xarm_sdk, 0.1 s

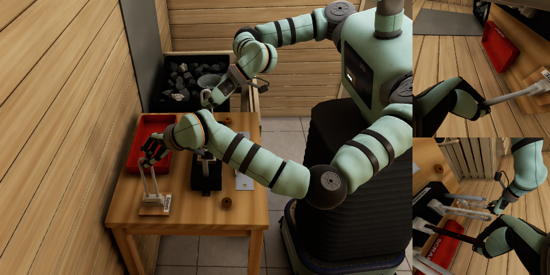R 572 28 215, 55 -44 -71, 62 78 0, 0, tips 12 32 104, 16 39 104, 6 37 59. L 743 190 175, 66 26 -71, -36 93 0, 0, tips 13 -32 104, 14 -41 105, 6 -36 58. Base. Camera 616 813 791, -4 -75 -66, -99 10 -5
right.set_servo_cartesian([572.1, 28.4, 214.6, -179.6, 44.8, 141.7])
right.set_gripper_position(0)
right.move_thumb(11.6, 32.3, 104.1)
right.move_index(15.9, 39.0, 104.3)
right.move_middle(5.6, 37.1, 59.3)
left.set_servo_cartesian([742.9, 190.1, 174.6, 179.6, 45.0, -158.9])
left.set_gripper_position(0)
left.move_thumb(12.5, -32.2, 104.1)
left.move_index(14.3, -40.6, 104.8)
left.move_middle(5.6, -36.4, 58.0)
base.move(0.0, 0.0, 0.0)

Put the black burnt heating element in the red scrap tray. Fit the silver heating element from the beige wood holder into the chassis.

right.set_servo_cartesian([572.0, 28.4, 214.9, -179.6, 44.8, 141.7])
right.move_thumb(13.3, 43.3, 99.7)
right.move_index(16.5, 28.1, 99.2)
right.move_middle(5.6, 37.1, 56.3)
left.set_servo_cartesian([742.8, 190.2, 174.6, 179.7, 45.0, -158.9])
left.move_thumb(13.5, -41.2, 101.1)
left.move_index(16.3, -31.6, 100.7)
left.move_middle(5.6, -36.4, 55.0)
base.move(-0.1, 0.0, 0.0)
